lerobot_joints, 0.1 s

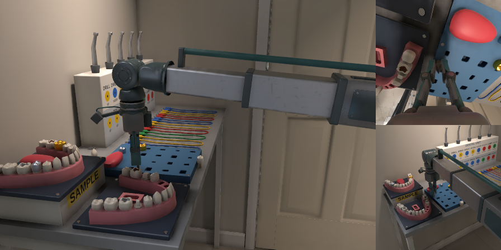R joints 4 95 163 163 0 -95 -24, 831 -55 908, 0 0 -100, 35 -94 0, 12. Torso joints 584. Base. Camera 538 674 1241, 19 -94 -30, -98 -20 -1
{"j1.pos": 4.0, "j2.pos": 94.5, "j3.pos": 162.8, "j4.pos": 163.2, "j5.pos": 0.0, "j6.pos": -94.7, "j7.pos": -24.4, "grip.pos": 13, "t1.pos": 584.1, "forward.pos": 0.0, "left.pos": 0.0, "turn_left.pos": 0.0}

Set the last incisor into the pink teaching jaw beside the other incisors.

{"j1.pos": 4.0, "j2.pos": 95.5, "j3.pos": 162.7, "j4.pos": 163.1, "j5.pos": 0.0, "j6.pos": -95.8, "j7.pos": -23.3, "grip.pos": 12, "t1.pos": 584.1, "forward.pos": 0.0, "left.pos": 0.0, "turn_left.pos": 0.0}
